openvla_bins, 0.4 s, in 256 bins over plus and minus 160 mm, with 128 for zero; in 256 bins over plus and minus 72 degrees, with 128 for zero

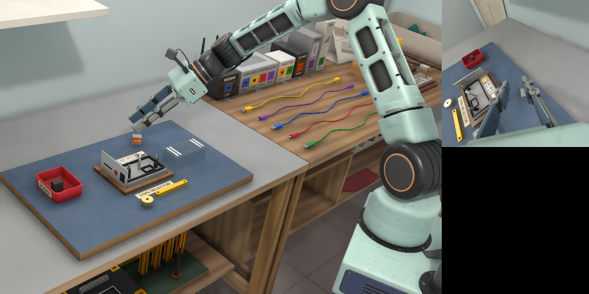R -203 -67 1359, -79 60 9, -31 -53 79, 33. Camera 757, 15 -85 -50

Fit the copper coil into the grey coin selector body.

132 136 143 127 133 132 62
